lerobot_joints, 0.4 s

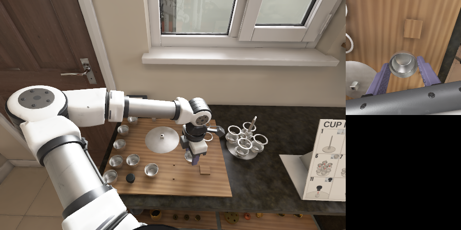R joints -34 106 99 128 82 74 -4, 575 -183 94, 1 1 -100, -100 -3 -1, 53. Torso joints 638. Base. Head -15 43. Camera 250 -22 635, 71 -19 -68, -26 -97 0
{"j1.pos": -33.7, "j2.pos": 106.4, "j3.pos": 98.5, "j4.pos": 127.7, "j5.pos": 82.4, "j6.pos": 73.8, "j7.pos": -3.5, "grip.pos": 48, "t1.pos": 638.3, "forward.pos": 0.0, "left.pos": 0.0, "turn_left.pos": 0.0, "pan.pos": -15.1, "tilt.pos": 42.9}

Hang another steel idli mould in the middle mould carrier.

{"j1.pos": -17.8, "j2.pos": 106.9, "j3.pos": 96.5, "j4.pos": 117.1, "j5.pos": 78.2, "j6.pos": 76.9, "j7.pos": -8.7, "grip.pos": 40, "t1.pos": 638.3, "forward.pos": -0.1, "left.pos": -0.1, "turn_left.pos": 0.0, "pan.pos": -15.1, "tilt.pos": 42.9}
